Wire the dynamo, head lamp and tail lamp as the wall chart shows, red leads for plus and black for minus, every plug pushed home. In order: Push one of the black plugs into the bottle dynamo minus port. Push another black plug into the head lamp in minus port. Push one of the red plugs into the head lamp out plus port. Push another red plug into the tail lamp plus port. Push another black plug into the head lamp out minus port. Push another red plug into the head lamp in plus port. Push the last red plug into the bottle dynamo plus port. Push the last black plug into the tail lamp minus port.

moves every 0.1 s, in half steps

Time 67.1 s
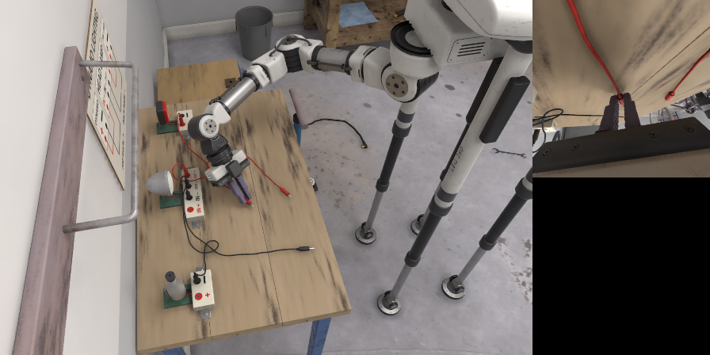C552 R483742419541581458568504573011e518689513

R480456499517476549500
R474458498518472557500
R466458494520470561500e484424495
R459460491520470561500e483426489
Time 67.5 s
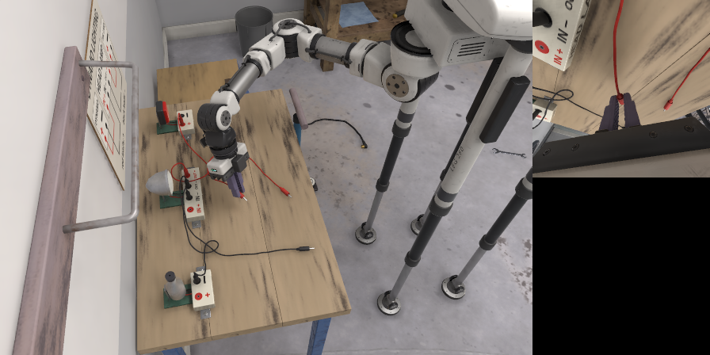C552 R478733419515595473550516585011e515676513

R453464487520470561500e483430485
R447470487520470561500
R443476486520470561500
R439482484518470561500
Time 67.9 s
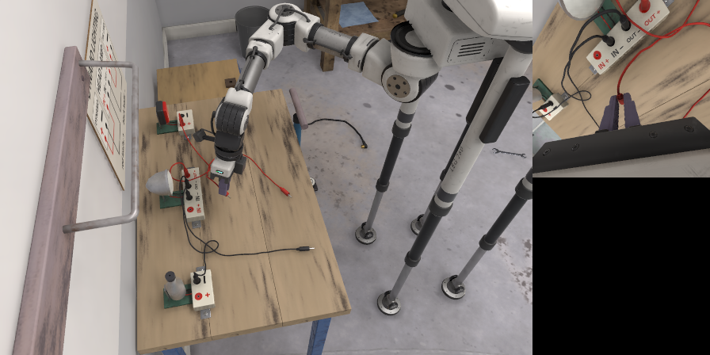C552 R468727416478596486522519596011e512664509

R435488484518470561500
R435496486518470561500e491478485
R435502488520472561500e489488481
R443508488518474557500e491502487
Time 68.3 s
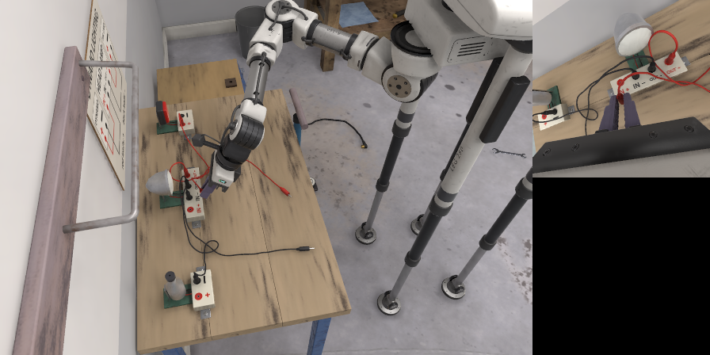C552 R455725413443581489495511599011e510659506

R451512489515478549500e491514489
R460514495510484533500
R470514496505492518500
R482514497
